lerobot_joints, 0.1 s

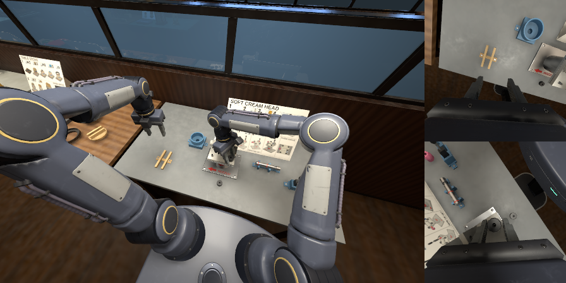R joints -16 62 42 82 -49 95 -169, 394 39 171, -17 -32 -93, -88 47 0, 34. L joints 14 5 -4 102 -20 68 2, 373 382 263, 0 0 -100, 23 -97 0, 55. Torso joints 517. Base. Camera 45 24 743, 58 17 -79, 28 -96 0
{"right_j1.pos": -16.4, "right_j2.pos": 61.6, "right_j3.pos": 41.9, "right_j4.pos": 81.8, "right_j5.pos": -48.9, "right_j6.pos": 94.5, "right_j7.pos": -168.6, "right_grip.pos": 31, "left_j1.pos": 14.4, "left_j2.pos": 4.7, "left_j3.pos": -3.6, "left_j4.pos": 101.8, "left_j5.pos": -20.2, "left_j6.pos": 68.3, "left_j7.pos": 1.9, "left_grip.pos": 50, "t1.pos": 516.9, "forward.pos": 0.0, "left.pos": 0.0, "turn_left.pos": 0.0}

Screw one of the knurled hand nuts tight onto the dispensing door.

{"right_j1.pos": -11.8, "right_j2.pos": 56.9, "right_j3.pos": 44.6, "right_j4.pos": 89.1, "right_j5.pos": -50.2, "right_j6.pos": 85.1, "right_j7.pos": -167.1, "right_grip.pos": 31, "left_j1.pos": 14.4, "left_j2.pos": 4.6, "left_j3.pos": -3.6, "left_j4.pos": 101.8, "left_j5.pos": -20.2, "left_j6.pos": 68.3, "left_j7.pos": 1.9, "left_grip.pos": 50, "t1.pos": 517.0, "forward.pos": 0.1, "left.pos": 0.1, "turn_left.pos": 0.0}
